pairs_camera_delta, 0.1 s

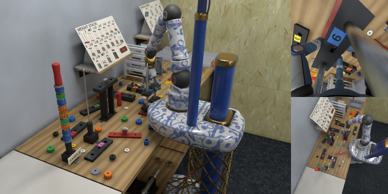R 22 -58 1843, -4 87 49, -91 -23 35, 52, tips 0 -49 146, 18 16 144, -25 15 145. Base. Camera 955, 0 -89 -46

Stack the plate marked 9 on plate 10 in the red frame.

position x=+0 y=+31 z=+16 rotation rx=+0.1 ry=+0.1 rz=-0.2 grip=-15 thumb thumb_x=+0 thumb_y=+35 thumb_z=-11 index index_x=-2 index_y=-22 index_z=-7 middle middle_x=+3 middle_y=-19 middle_z=-5 | base forward=+0 left=+0 turn_left=+0.0
